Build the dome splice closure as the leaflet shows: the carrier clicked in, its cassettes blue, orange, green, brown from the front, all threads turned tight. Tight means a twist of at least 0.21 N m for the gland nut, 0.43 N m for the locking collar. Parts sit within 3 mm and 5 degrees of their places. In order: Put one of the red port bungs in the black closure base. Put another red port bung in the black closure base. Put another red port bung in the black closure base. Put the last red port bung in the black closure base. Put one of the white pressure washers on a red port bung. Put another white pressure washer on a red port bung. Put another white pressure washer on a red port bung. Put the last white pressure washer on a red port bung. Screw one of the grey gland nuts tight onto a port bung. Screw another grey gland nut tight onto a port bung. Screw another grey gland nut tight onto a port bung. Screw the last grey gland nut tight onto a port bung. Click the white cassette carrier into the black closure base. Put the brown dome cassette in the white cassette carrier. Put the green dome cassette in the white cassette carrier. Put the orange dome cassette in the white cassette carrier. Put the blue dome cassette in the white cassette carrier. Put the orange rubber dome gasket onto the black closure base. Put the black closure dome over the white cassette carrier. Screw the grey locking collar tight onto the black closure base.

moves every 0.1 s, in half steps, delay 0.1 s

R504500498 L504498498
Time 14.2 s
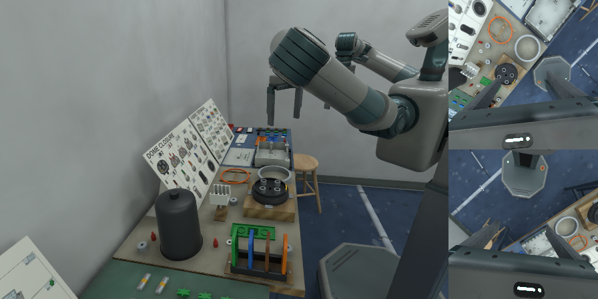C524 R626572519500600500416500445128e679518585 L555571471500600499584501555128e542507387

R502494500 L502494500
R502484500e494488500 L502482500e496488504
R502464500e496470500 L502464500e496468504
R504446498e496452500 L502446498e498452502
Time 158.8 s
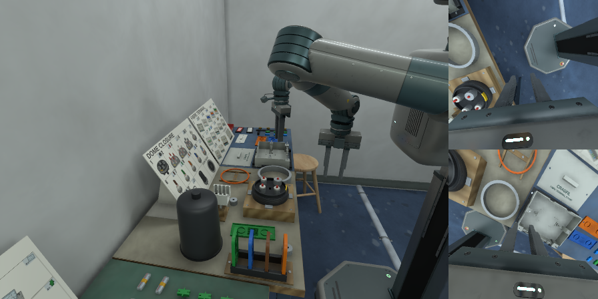C524 R562610518500600500487500599030e622536578 L596617440500600500592500461040e541506394

hold
L500500498
hold
hold
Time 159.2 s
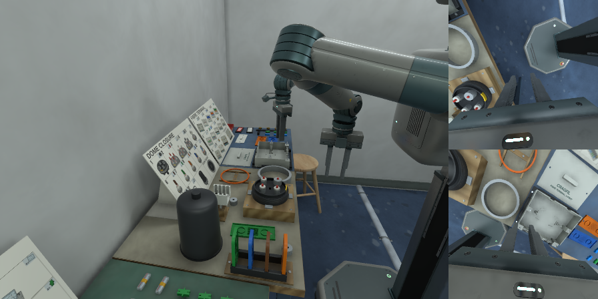C524 R563610518500600500487500599030e623536578 L597617440500600500592500461040e541506394

hold
L498498498500498500500
L476492498500484500500
L448488502500464500503
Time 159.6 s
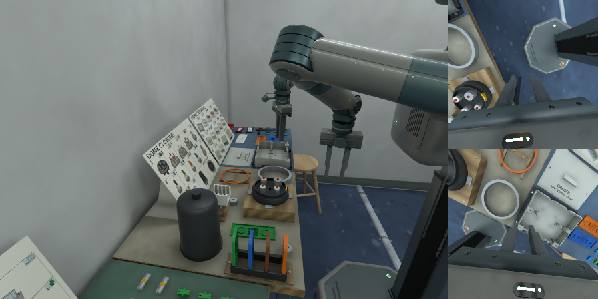C524 R563610518500600500487500599030e623536578 L597617440500600500592500461040e541506394

L409484503500440500500
L383484505500420500500e482492416
L363484505500410500500e486494417
L357488507502404502500e488498423
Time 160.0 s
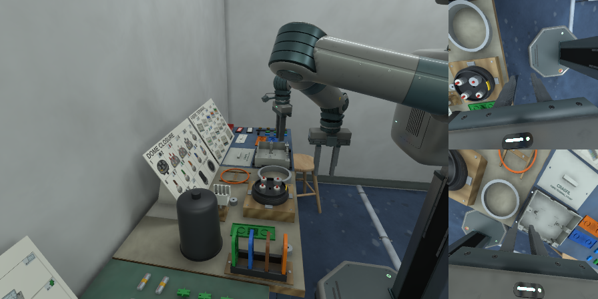C524 R563610518500600500487500599030e623536578 L584615441500600499599500489043e539505384

L355492507502404502500e491504435
L357496507500404502500e492510451
L355500507500406502500e493514463
L355504507500406502500e492520473
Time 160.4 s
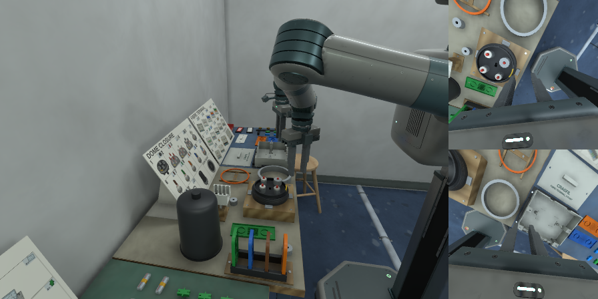C524 R563610518500600500487500599030e623536578 L560613443500600500590500543043e537505372

L357508507502404502500e493524485
L357514507502404502500e492530497
L359524507500404502500e491540507
L361534507500406502500e492544521
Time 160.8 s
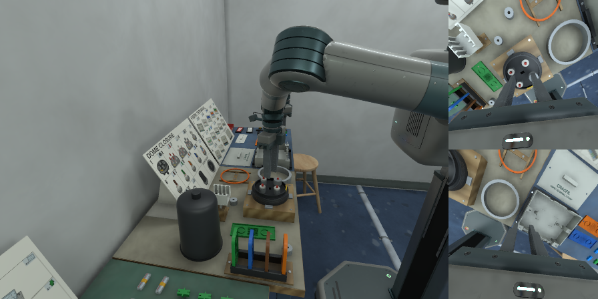C524 R563610518500600500487500599030e623536578 L533615444501600500547500588043e536510369

L367548506500406502500
L377564507500406504500
L403578505500412504500
L432586503502422504500
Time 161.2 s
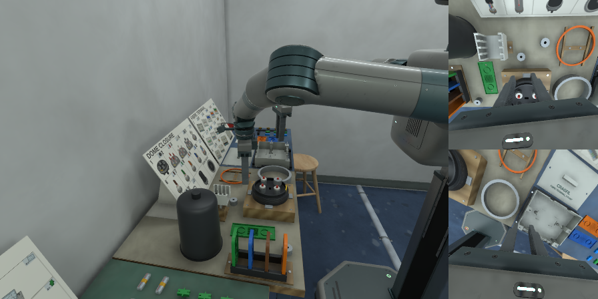C524 R563610518500600500487500599030e623536578 L513622445501600499501501600043e535517373

L462578501502442504500
L484564501502462502500
L496538500
L502518500502492502500
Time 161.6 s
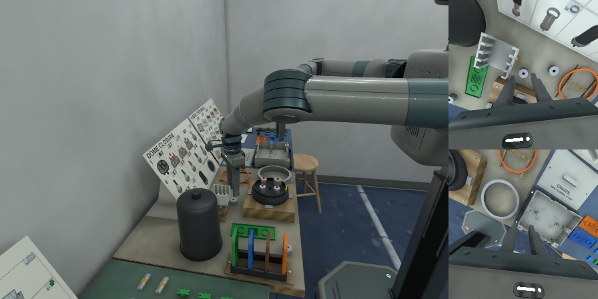C524 R563610518500600500487500599030e623536578 L503637446501600499462501592043e534529378

L502504498
hold
hold
hold
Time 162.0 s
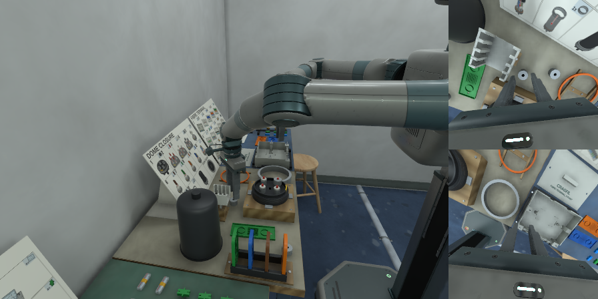C524 R563610518500600500487500599030e623536578 L503638446500600500460500592043e534529378

L502516498
L502534498
L502544498
L500540498
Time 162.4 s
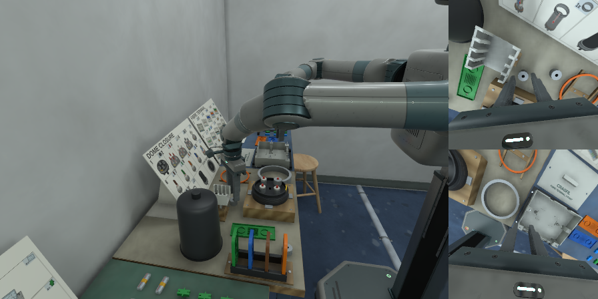C524 R563610518500600500487500599030e623536578 L503643446500600500460500592043e534532379

L502528498
L502518498500500500500
hold
L502504496
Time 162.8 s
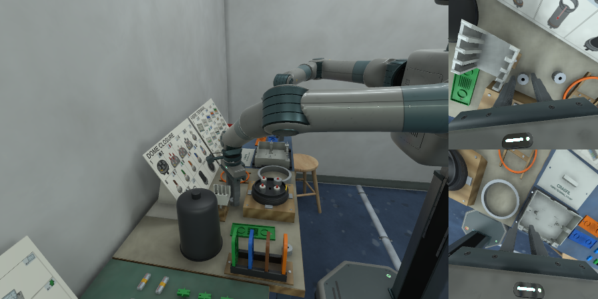C524 R563610518500600500487500599030e623536578 L503647446500600500460500592043e534535380

hold
L502500498500500500475
L502498498
hold
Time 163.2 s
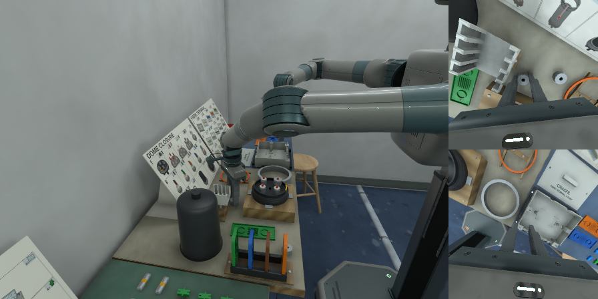C524 R563610518500600500487500599030e623536578 L503647446500600500460500592029e534536380

hold
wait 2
L500472498e500482502
L502442496500494500500e500460494
L508402495500474500500e501426490
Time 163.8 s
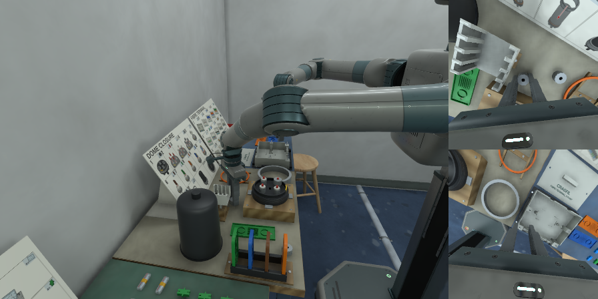C524 R563609518500600500487500599030e623535578 L503644446500600500460500591029e534532379

L523380492500450500500
L545370487500432500500
L570376479500426500500
L596396471500424498500
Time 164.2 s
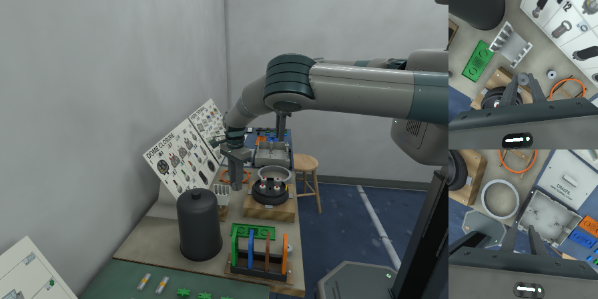C524 R563610518500600500487500599030e623536578 L509624445499600500432499573029e535514374

L615418465500424498500
L631448460500422496500e519426463
L637470460500424498500e516444471
L629498462500428498500e508476479
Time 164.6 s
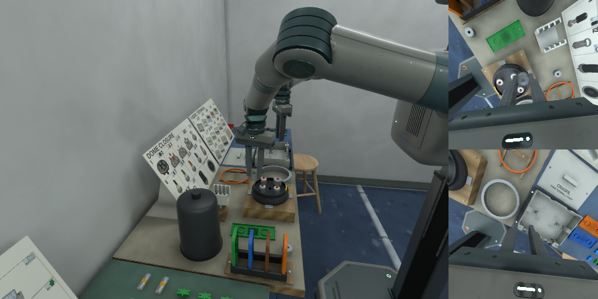C524 R563610518500600500487500599030e623536578 L526613440499600500409499542029e538501369

L611520468500438498500e497506484
L576538478500454498500e490528495
L543542487500470498500
L519530493500484498500
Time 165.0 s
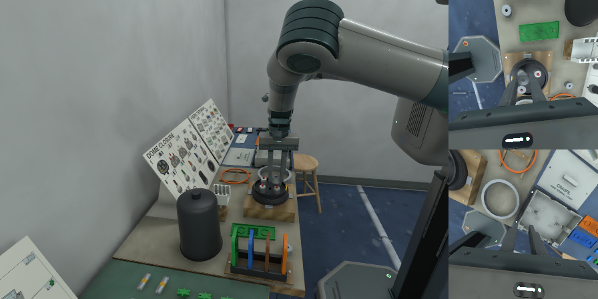C524 R563610518500600500487500599030e623536578 L543617435500600500400500508029e538500366

L506516496
hold
hold
hold
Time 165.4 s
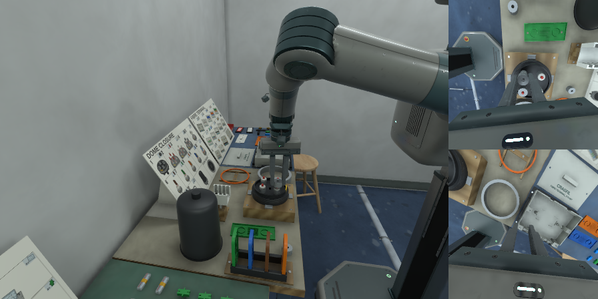C524 R563610518500600500487500599030e623536578 L544620435500600500400500505029e538501367

hold
L500504498
L500512498
L500518498
L500520498
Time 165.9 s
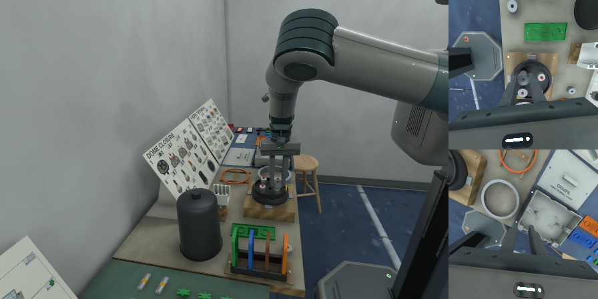C524 R563610518500600500487500599030e623536578 L544621435500600500400500505029e538502367

L502518498500498502500
L502512498
L502506498
L500502500
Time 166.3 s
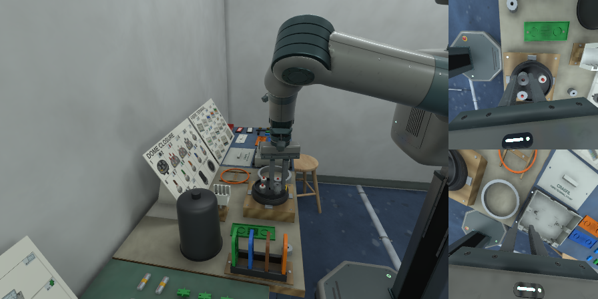C524 R563610518500600500487500599030e623536578 L544624435500600500400500504029e537504368

hold
L498500496e495520492
L500500494e492526479
Le492528477
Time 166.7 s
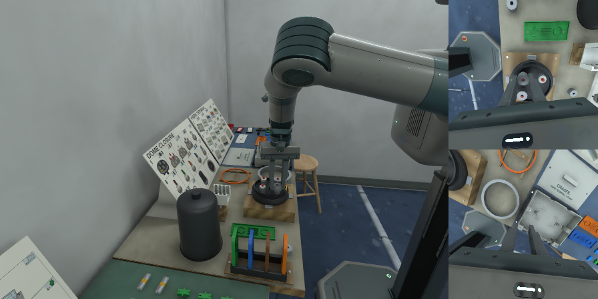C524 R563610518500600500487500599030e623536578 L544624435500600500400500504029e537506367

L502500494
L504498496
L506498496
L506498498
